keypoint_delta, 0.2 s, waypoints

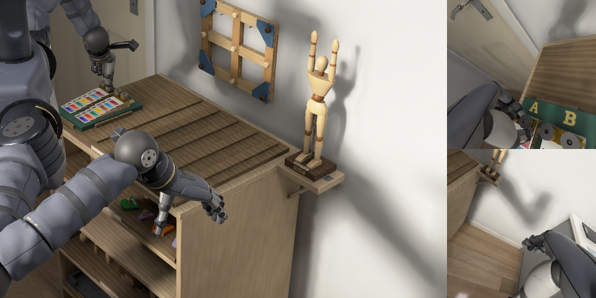R -40 852 1114, 0 100 0, 84 0 55, 96, tips 15 -12 123, 21 106 124, 4 106 125, -13 107 122, -28 104 102. L -308 1032 2018, 0 100 0, 0 0 -100, 9, tips 15 -29 125, 15 -63 127, 6 -43 74, -10 -40 66, -21 -39 60. Base. Camera 1109, 2 53 85, 100 -4 0

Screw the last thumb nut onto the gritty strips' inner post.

R500500500 L500500500500501509500501491t501484494i503517493m500500497r500500497l500500498 B500500500
